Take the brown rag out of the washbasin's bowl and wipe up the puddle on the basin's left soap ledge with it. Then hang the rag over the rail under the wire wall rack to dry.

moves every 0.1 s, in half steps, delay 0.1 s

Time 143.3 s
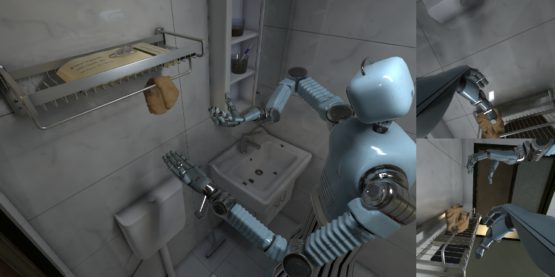C537 R508604439445420525440517422080t516541627i525637627m507637628r489638623l473641607e602616513 L462647408456411506557466425090t516465627i524358627m507358627r489357623l472355606e565690336

hold
hold
hold
hold
hold
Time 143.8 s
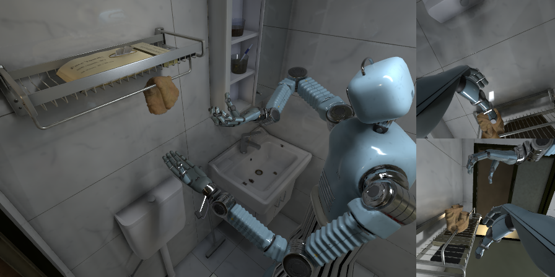C537 R508604439445420525440517422080t516541627i525637627m507637628r489638623l473641607e602616513 L462647408456411506557466425090t516465627i524358627m507358627r489357623l472355606e565690336

done
